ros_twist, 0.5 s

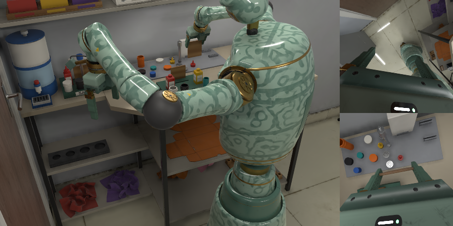R 443 -473 169, 34 -36 -87, -70 -71 2, 79. L 412 410 324, 0 0 -100, 0 -100 0, 110. Base. Camera -135 1150 889, 34 -76 -56, -92 -39 -3

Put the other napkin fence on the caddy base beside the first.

right_twist: {linear: {x: 0.006, y: 0.196, z: 0.038}, angular: {x: -0.01, y: -0.01, z: 0.00}}
right_gripper: {position: 0.069}
left_twist: {linear: {x: 0.000, y: 0.000, z: 0.000}, angular: {x: 0.00, y: 0.00, z: 0.00}}
left_gripper: {position: 0.110}
cmd_vel: {linear: {x: 0.000, y: 0.000}, angular: {z: 0.000}}
